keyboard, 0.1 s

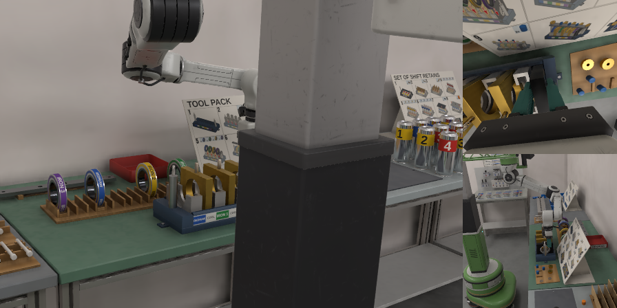R 85 470 1669, 0 100 0, 81 0 58, 29. Base. Camera 584, 1 26 97, 100 -5 0

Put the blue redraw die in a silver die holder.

> r10 z10
